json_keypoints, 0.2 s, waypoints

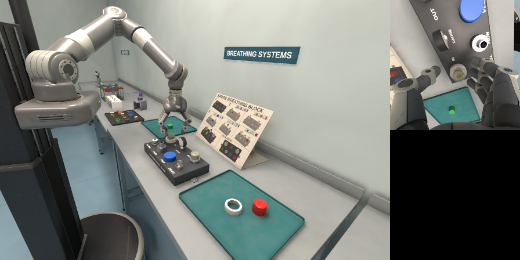R 496 43 128, -3 0 -100, -100 9 3, 67, tips 0 -46 175, 30 43 178, 0 44 178, -30 42 177. Base. Camera 355 -786 487, 26 88 -39, 96 -27 4
{"arm": {"points": [499.7, 42.7, 248.1, 539.2, 39.3, 126.8, 452.5, 46.7, 129.6], "thumb": [0.0, -46.2, 175.4], "index": [30.3, 42.5, 177.8], "middle": [0.0, 44.2, 178.4], "ring": [-30.3, 42.5, 177.5]}, "base": [0.0, 0.0, 0.000]}

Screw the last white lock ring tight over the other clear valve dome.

{"arm": {"points": [513.0, 2.1, 257.0, 550.0, 13.5, 135.7, 468.5, -11.6, 138.5], "thumb": [0.0, -45.2, 175.4], "index": [30.3, 43.7, 178.4], "middle": [0.0, 43.1, 178.4], "ring": [-30.3, 43.0, 177.5]}}
